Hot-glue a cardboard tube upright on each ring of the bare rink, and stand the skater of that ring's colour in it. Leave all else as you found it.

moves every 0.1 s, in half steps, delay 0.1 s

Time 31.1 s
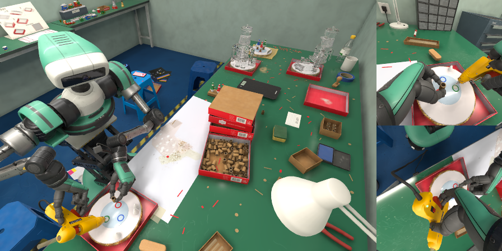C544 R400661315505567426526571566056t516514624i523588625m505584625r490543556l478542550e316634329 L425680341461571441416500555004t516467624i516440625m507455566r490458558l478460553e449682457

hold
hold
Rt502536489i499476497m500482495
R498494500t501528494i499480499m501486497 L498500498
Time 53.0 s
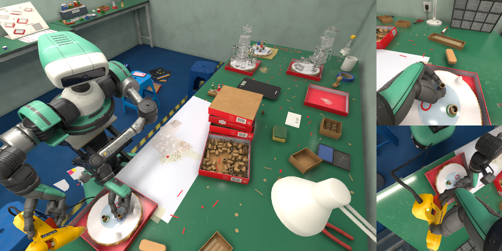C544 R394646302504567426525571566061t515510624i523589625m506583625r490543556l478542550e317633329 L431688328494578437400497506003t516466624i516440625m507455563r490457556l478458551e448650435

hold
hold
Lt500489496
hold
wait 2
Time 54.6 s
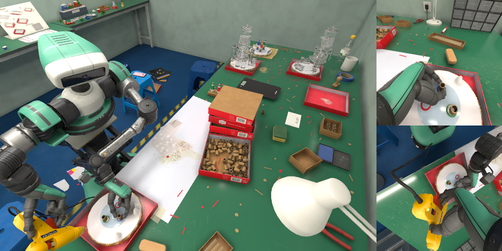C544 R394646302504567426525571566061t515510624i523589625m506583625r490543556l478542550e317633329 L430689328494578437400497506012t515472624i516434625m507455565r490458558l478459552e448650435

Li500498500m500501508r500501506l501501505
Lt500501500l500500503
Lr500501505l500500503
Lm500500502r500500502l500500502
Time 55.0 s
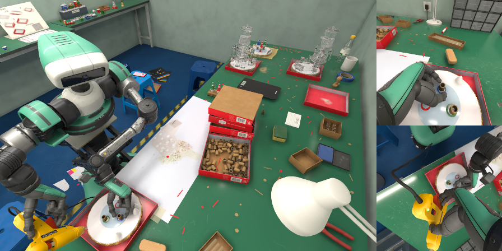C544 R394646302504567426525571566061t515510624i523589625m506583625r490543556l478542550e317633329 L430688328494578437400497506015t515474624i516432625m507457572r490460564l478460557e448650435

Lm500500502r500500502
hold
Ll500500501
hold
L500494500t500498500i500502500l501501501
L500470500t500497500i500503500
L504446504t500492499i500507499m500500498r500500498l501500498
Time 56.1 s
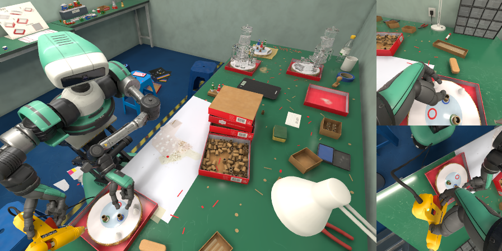C544 R394646302504567426525571566061t515510624i523589625m506583625r490543556l478542550e317633329 L439675334499578437400497498007t515469624i516437625m506457573r490460565l479461559e454645439

L591498558500476500500t500504501l500500501e542502548
L591498558500476498500i500499500e538502548
L591500558500476498500e536502548
L591500558500476500500e534500548
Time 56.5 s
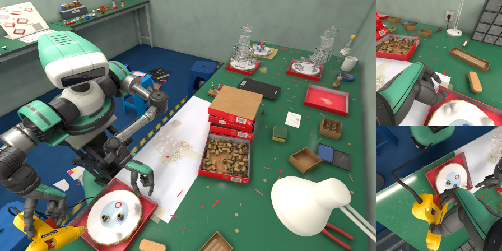C544 R394646302504567426525571566061t515510624i523589625m506583625r490543556l478542550e317633329 L459675345510577437402497482012t515472625i515434626m507457574r490460566l479461560e462645449

L591500558500476500500e530500547
L591498558500476498500e525500543
L591500558500476498500e523500546
L591500558500476500500e521500544
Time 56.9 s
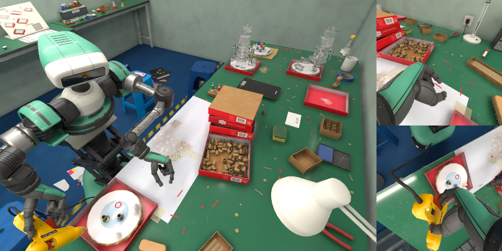C544 R394646302504567426525571566061t515510624i523589625m506583625r490543556l478542550e317633329 L478675357521577440406498465012t515472625i515434625m507457574r490460566l478461560e468645458

L593498558500476500500e519498542
L591500558502476498500e517498540
L591498558502476498500e514498537
L591498558500476498500e512498535
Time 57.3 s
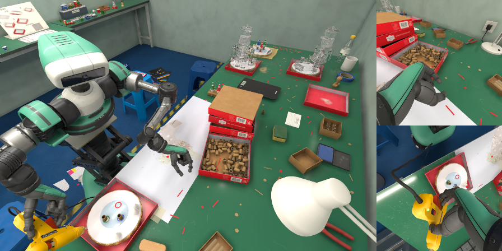C544 R394646302504567426525571566061t515510624i523589625m506583625r490543556l478542550e317633329 L498675369531577444413499450012t515472625i515434625m507457574r490460566l478461560e472645467

L593498558500476498500e510498533
L591500558500476498500e507496529
L591500558500476500500e507496525
L591500558500476500500e506496519
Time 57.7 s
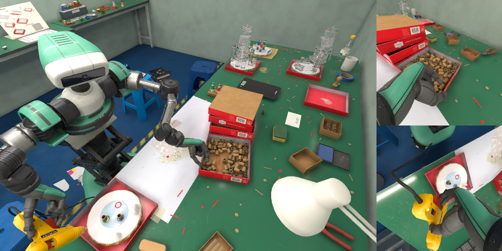C544 R394646302504567426525571566061t515510624i523589625m506583625r490543556l478542550e317633329 L518675381540577450423499436012t515472625i515434625m507457574r490460566l478461560e474644473

L591504556500476498500e504500516
L584510551500478498500e501502510
L570530544500482498500e499510506
L550550532500488498500
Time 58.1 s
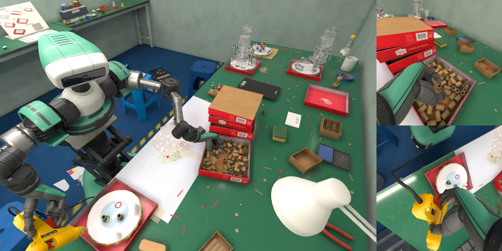C544 R394646302504567426525571566061t515510624i523589625m506583625r490543556l478542550e317633329 L535678392548576457434499425012t515472625i515434625m507457574r490460566l478461560e474645475

L528560519500492500500
L511554507
L500532502
hold
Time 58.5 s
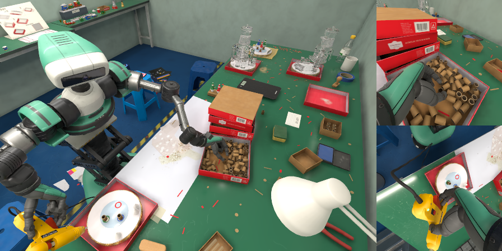C544 R394646302504567426525571566061t515510624i523589625m506583625r490543556l478542550e317633329 L539689394549577459436499423012t515472625i515434625m507457574r490460566l478461560e473650475

hold
hold
L500500502
L500504502
L500508502
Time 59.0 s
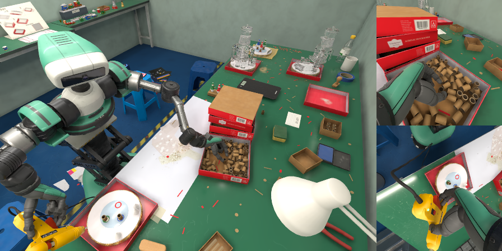C544 R394646302504567426525571566061t515510624i523589625m506583625r490543556l478542550e317633329 L539689394549577459436499423012t515472625i515434625m507457574r490460566l478461560e473650475

L500510502502500498500
L500510502
L500512502
L500512502
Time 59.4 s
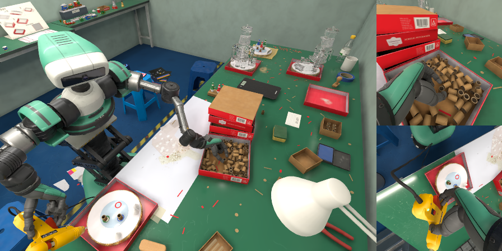C544 R394646302504567426525571566061t515510624i523589625m506583625r490543556l478542550e317633329 L539692395550576459436501423012t515472625i515434625m507457574r490460566l478461560e473651475

L500512500
L500510500
L500510500
hold
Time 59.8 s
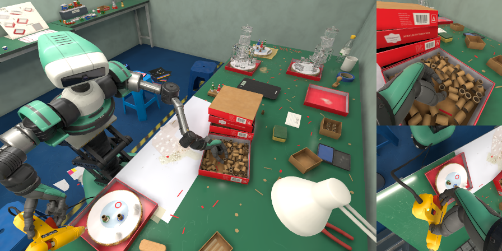C544 R394646302504567426525571566061t515510624i523589625m506583625r490543556l478542550e317633329 L540694395550576459437501423012t515472625i515434625m507457574r490460566l478461560e473652475

L498502500
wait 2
Lt500497500i500502500
Lt500494500i500505500
Li500505500
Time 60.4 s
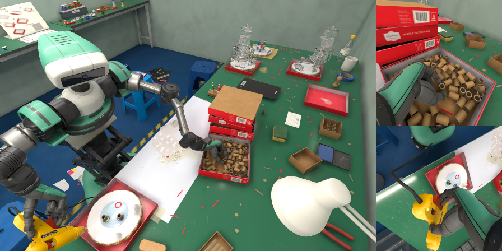C544 R394646302504567426525571566061t515510624i523589625m506583625r490543556l478542550e317633329 L539695395550576459436501423010t515471625i515435626m507457574r490460566l478461560e473652475

Lt500495500i501506500
Lt500495500i501506500
Lt500496499i501504499
Lt501491497i501509497m500500498r500500498l500500498
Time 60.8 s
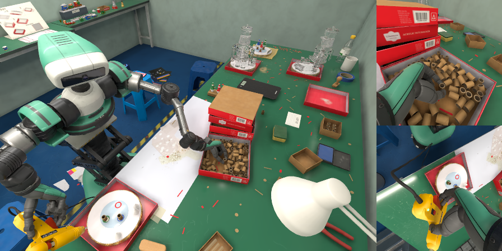C544 R394646302504567426525571566061t515510624i523589625m506583625r490543556l478542550e317633329 L540695395550576459436501423004t515467625i516439626m507457574r490460566l478461560e473652475

Lt501486494i502514494m500500497r500500497l501500497
Lt501485495m500500497
Lt501485495i502514495m500500497r500500497l501499497
Lm500500497r500500497
